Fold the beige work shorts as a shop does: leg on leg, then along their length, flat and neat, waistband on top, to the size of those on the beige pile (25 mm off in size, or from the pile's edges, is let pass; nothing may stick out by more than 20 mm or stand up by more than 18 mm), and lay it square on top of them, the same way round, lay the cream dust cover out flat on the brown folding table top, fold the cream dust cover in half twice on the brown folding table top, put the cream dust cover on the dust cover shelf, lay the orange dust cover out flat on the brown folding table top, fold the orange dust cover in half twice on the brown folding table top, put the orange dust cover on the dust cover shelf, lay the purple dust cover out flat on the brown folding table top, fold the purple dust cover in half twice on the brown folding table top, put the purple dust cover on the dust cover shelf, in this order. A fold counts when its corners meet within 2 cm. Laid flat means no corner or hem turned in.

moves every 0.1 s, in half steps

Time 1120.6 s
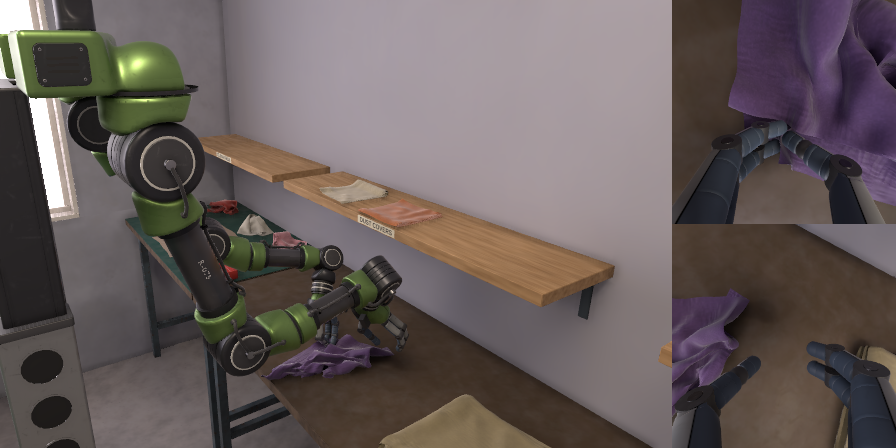C520 R530682533541589522581476447050t500466645i512533647m488532646e450637462 L492708575515599498457504410000t500506643i512494645m488491645e415625560

L488472501509494496500
L487462502514492495500t500498499i500502499m500503499
L484460502515492494500
L485458503515492494500
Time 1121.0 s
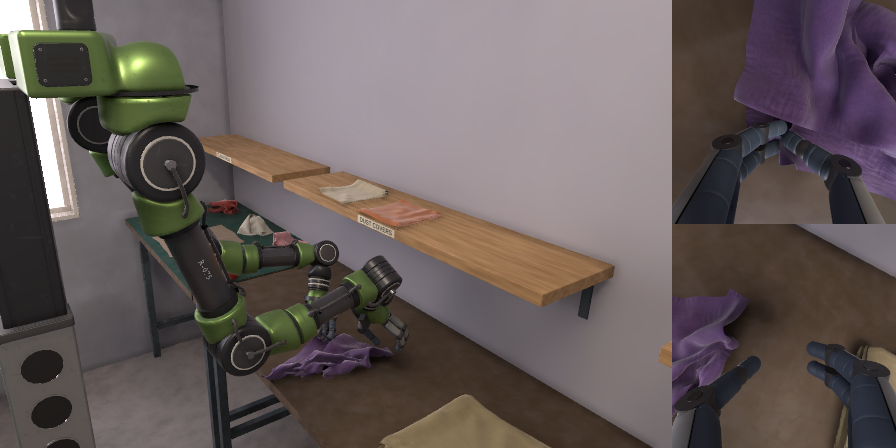C520 R530682533541589522581476447050t500466645i512533647m488532646e450637462 L491703576517598505461511409000t500506643i512494645m488492645e409629557

L488464504513492493500
L491474504
hold
hold
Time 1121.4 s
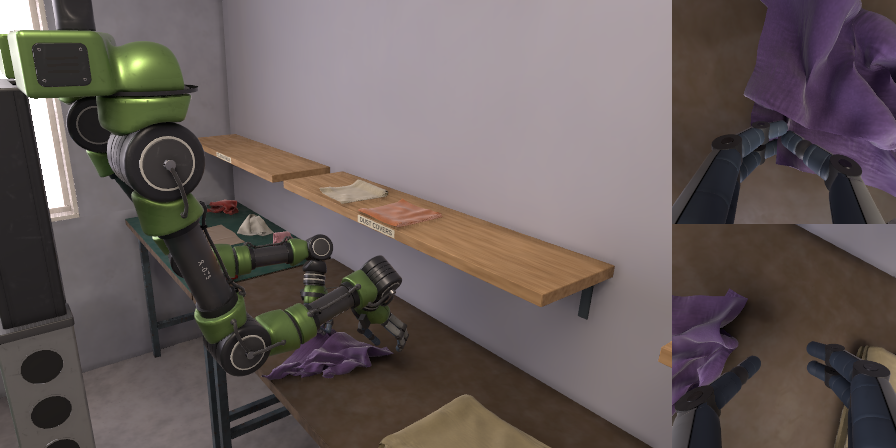C520 R530682533541589522581476447050t500466645i512533647m488532646e450637462 L489699577519598510464517408000t500506643i512495645m488492645e405632554

hold
hold
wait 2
L497496500503500500500
L485486506506496498500
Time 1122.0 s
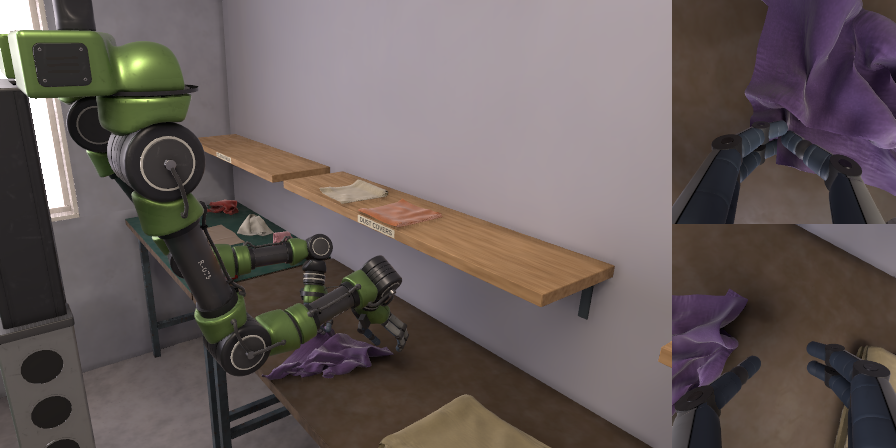C520 R530682533541589522581476447050t500466645i512533647m488532646e450637462 L489699577519598511464517408000t500506643i512495645m488492645e405632554

L471474514509490496500
L458464521513486493500
L453460524514486492500
L453458524514486492500
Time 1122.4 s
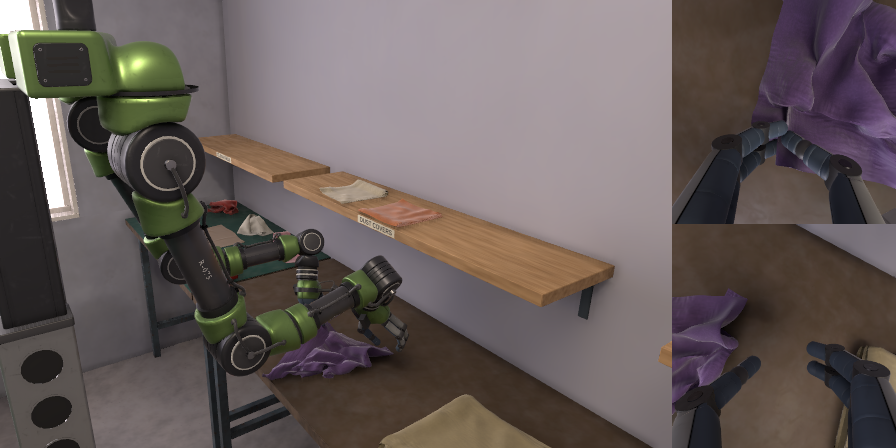C520 R530682533541589522581476447050t500466645i512533647m488532646e450637462 L484694580521596517470523407000t500506643i512495645m488492645e398635552

L453458524514486492500t500497499i500502499
L453456524514484492500t500498500i500502500
L452458525515484494500
L451460528514484495500
